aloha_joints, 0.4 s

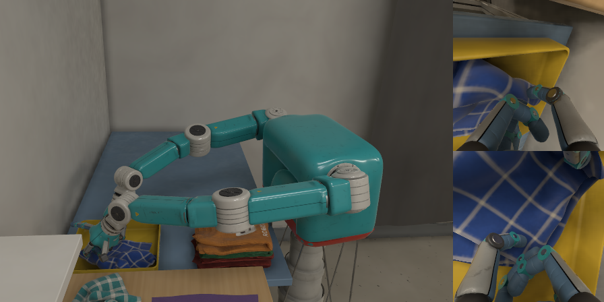R joints 90 13 -92 32 108 -49 75, 681 -24 16, 34 31 -89, 73 -68 4, 36, tips 0 -13 120, -17 0 77, 0 37 124, 12 0 97. L joints 89 22 -84 39 94 -45 -102, 726 80 59, 49 -29 -82, 68 71 16, 1, tips 0 6 121, -17 0 79, 0 -9 123, -98 0 106. Torso joints 352. Base. Camera 607 1088 786, -24 -89 -38, -97 24 4
[1.547, 0.380, -1.463, 0.674, 1.640, -0.791, -1.777, 0.01, 0.000, 0.006, 0.121, -0.017, 0.000, 0.079, 0.000, -0.009, 0.123, -0.098, 0.000, 0.106, 1.566, 0.229, -1.599, 0.558, 1.885, -0.852, 1.308, 0.29, 0.000, -0.013, 0.120, -0.017, 0.000, 0.077, 0.000, 0.037, 0.124, 0.012, 0.000, 0.097, 0.352, 0.000, 0.000, 0.000]

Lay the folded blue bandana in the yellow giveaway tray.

[1.546, 0.378, -1.461, 0.668, 1.642, -0.792, -1.782, 0.00, 0.000, 0.000, 0.118, -0.017, 0.000, 0.079, 0.000, -0.001, 0.119, -0.098, 0.000, 0.106, 1.561, 0.220, -1.595, 0.544, 1.890, -0.854, 1.301, 0.22, 0.000, -0.013, 0.121, -0.017, 0.000, 0.080, 0.000, 0.029, 0.125, 0.018, 0.000, 0.087, 0.352, 0.000, 0.000, 0.000]
